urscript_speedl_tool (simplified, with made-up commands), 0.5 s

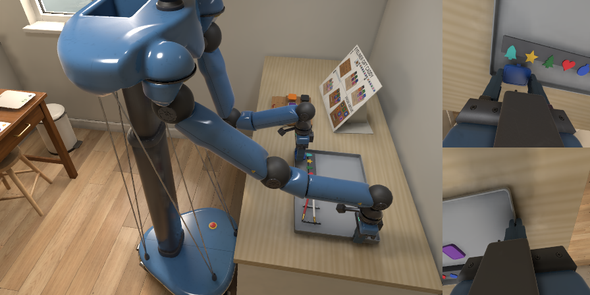R 459 979 610, 0 100 0, -16 0 -99, 3. L 327 955 1016, 4 100 0, -12 0 -99, 54. Base. Camera 1840, -1 67 74, 100 1 0

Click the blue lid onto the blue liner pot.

right: speedl(in_tool([0.001, 0.002, 0.000, 0.01, 0.00, 0.01]), a=5)
right: rq_move(180)
left: speedl(in_tool([0.002, -0.003, -0.019, -0.02, 0.00, -0.04]), a=5)
left: rq_move(134)
set_base([0.000, 0.000, 0.000])
